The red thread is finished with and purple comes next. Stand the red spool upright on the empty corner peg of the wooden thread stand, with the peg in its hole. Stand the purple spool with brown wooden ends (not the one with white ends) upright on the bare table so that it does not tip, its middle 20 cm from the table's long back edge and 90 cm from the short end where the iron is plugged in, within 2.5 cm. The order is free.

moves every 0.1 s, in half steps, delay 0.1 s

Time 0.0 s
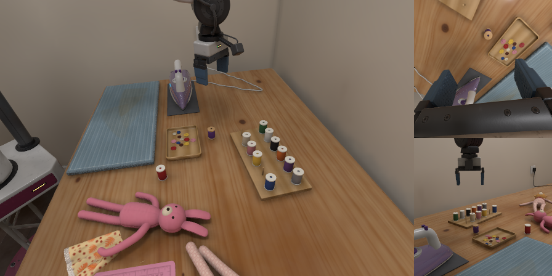C539 R500581419500600500439500421094e368449399

hold
R493504493500502500500
R482508480500504500500
R466516462500508500500
R453524446500514500500
R443530434500518500500
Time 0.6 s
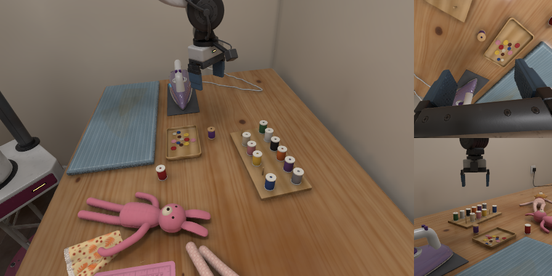C539 R495584413500600500436500423094e365448397

R439532429500520500460
R436536427500520500460
R435540429500520500472
R436540427500520500500
R438542428499520502500
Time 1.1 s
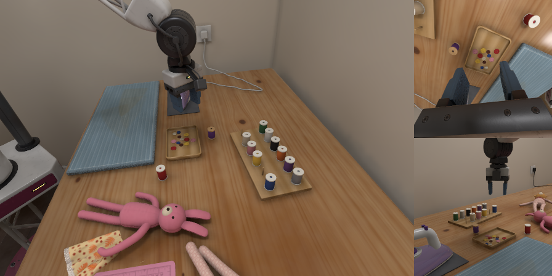C539 R478593395501600500423501436052e357445390

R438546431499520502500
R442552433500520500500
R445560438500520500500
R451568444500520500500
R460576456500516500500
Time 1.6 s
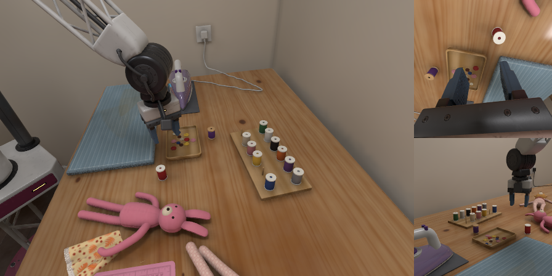C539 R463607377500600501413500452052e353445384

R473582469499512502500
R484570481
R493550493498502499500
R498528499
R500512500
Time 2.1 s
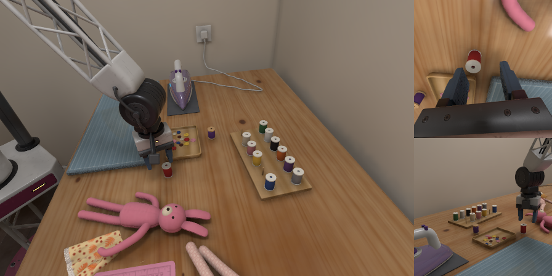C539 R458624371500600500409500458052e361451380

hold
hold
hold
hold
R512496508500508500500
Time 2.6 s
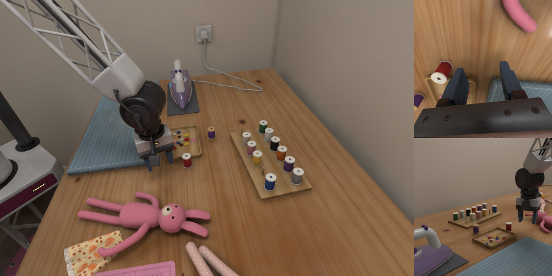C539 R458625371500600500409500458052e362451380

R528492516500514500500
R544490528500518500500
R556492536500522500500
R562498537500524500500
R558504535500522500500
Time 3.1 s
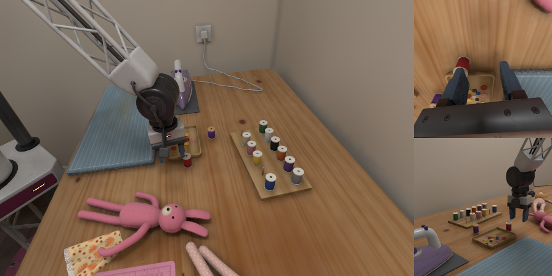C539 R468623377500600500404500472052e366453383

R544506528500518500500
R528508519500514500500
R515504510501508498500
hold
hold
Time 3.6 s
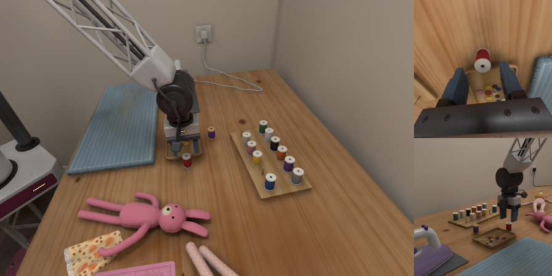C539 R476624383500600500401500485052e373456385

hold
R499516497
R498534496
R498550496
R499552497
R501544498
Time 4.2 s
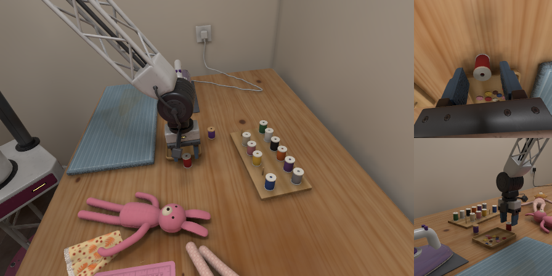C539 R476630382500600500401500485052e377459385

R500532500
R500516500
hold
R500500500
R500500500500500500460
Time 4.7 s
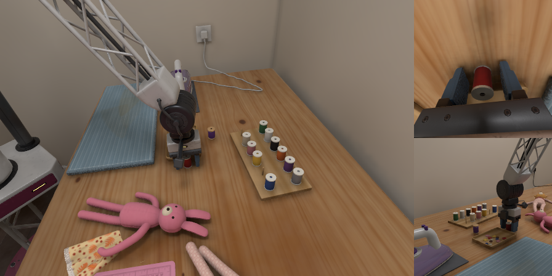C539 R476638382500600500401500485052e382463385

R500500500500500500460
R500500500500500500460
hold
R500500500500500500460
R500500500500500500469
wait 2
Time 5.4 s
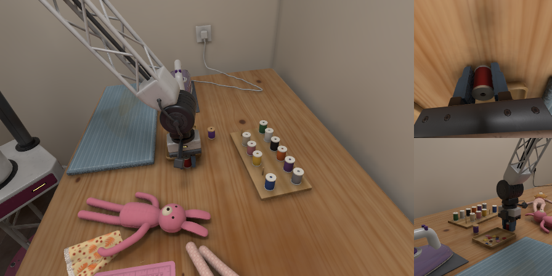C539 R476638382500600500401500485027e382463385

R500488500
R500470500
R500446500
R500426500
R500426500
R502440501
